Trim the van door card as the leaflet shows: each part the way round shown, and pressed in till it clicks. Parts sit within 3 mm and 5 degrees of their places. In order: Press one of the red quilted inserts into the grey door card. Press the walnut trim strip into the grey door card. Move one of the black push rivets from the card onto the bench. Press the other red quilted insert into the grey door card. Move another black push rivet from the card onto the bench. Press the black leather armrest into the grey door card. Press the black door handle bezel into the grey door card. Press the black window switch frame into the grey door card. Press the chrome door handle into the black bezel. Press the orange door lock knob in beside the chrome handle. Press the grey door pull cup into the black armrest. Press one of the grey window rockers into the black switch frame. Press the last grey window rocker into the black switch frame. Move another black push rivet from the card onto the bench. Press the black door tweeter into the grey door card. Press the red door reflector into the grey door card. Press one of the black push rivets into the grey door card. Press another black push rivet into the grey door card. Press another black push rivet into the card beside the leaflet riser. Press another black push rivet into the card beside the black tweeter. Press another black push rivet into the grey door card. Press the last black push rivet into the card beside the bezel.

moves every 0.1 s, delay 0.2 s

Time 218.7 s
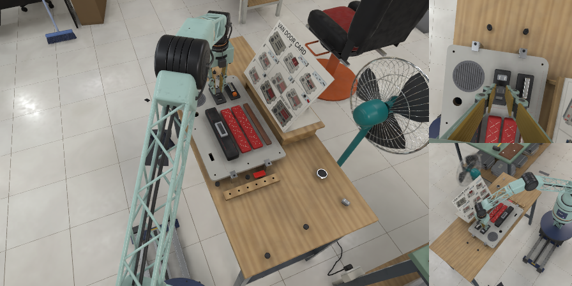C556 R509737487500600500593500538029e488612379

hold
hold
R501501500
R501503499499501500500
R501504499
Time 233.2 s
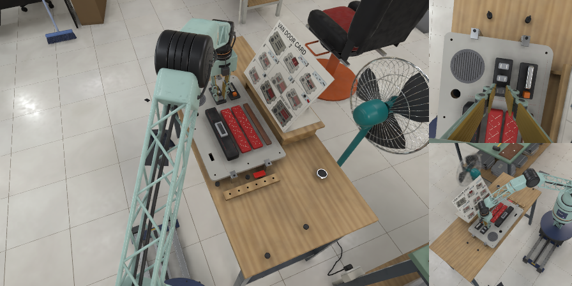C556 R513740479500600500593500537029e490606375

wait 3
R501500500500500500514
R501500500500500500513
hold
hold
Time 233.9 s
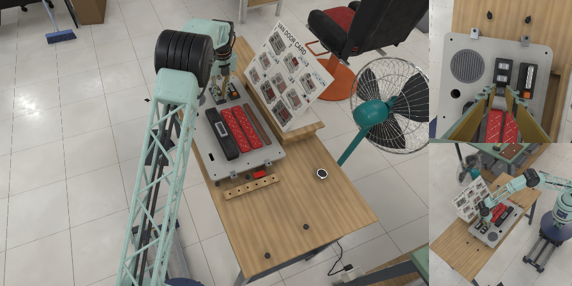C556 R513740479500600500593500537029e490606374

hold
hold
R500496500
R500486498
R503478490500500500476
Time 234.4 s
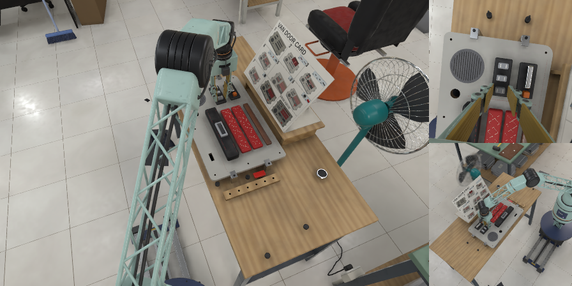C556 R513740479500600500593500537042e490606374

R508478473
R513484459
R514490452
R515496450
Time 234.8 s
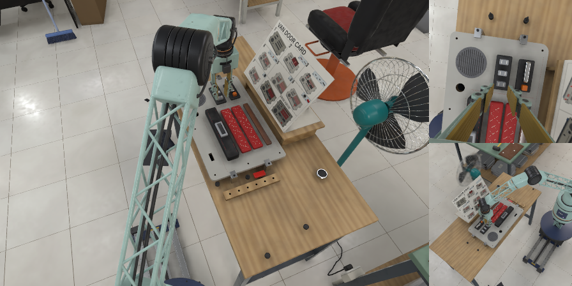C556 R515732471501600500593499537030e491595365

R515499449
R515499449
R515499449
R515499449
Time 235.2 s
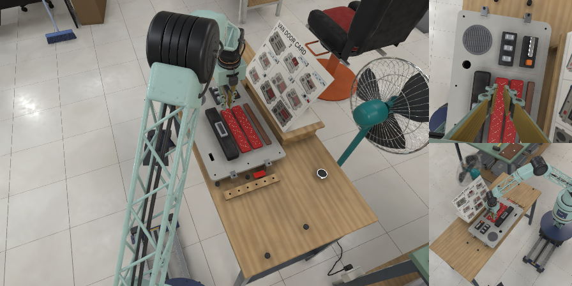C556 R522731449500600502593499537018e494581351

R515499449
R515499449
R515500450
R515500450
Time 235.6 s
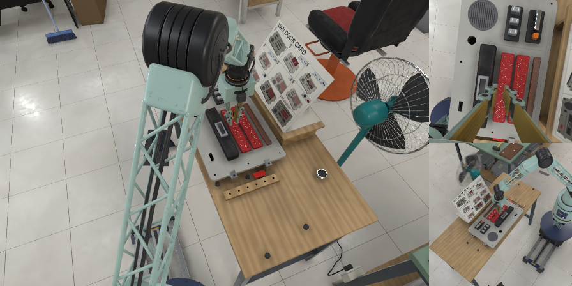C556 R529730424500600502593499537018e497571338

R515499450
R515499449
R515501449
R515503450
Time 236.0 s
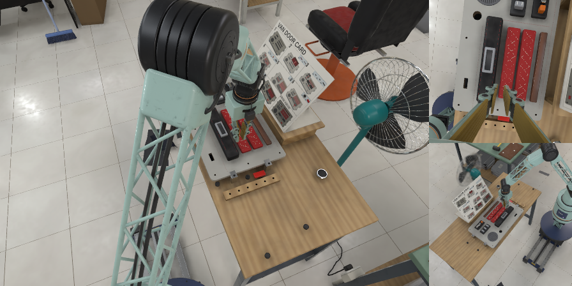C556 R535730405500600502593499537018e500563325

R515508451
R514514456
R510521467
R507525478
